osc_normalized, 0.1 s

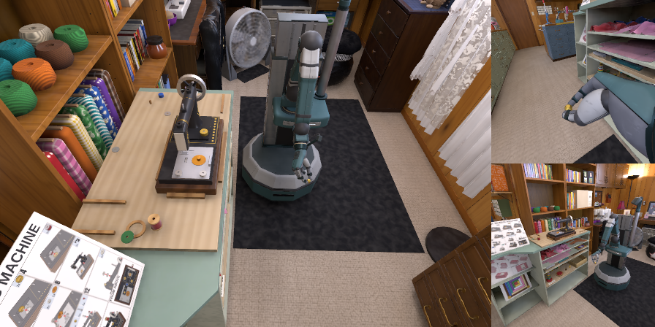R 556 21 651, 50 51 -70, 70 -72 -2, 4, tips 15 33 124, 16 60 125, 7 45 65. Base. Camera 1306 -270 1606, -66 1 -75, -1 100 2

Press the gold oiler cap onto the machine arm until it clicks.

[-0.002, -0.001, 0.060, 0.000, 0.000, 0.000, 1.00, 0.000, 0.000, 0.000, 0.000, 0.000, 0.000, 0.000, 0.000, 0.000, 0.000, 0.000, 0.000]
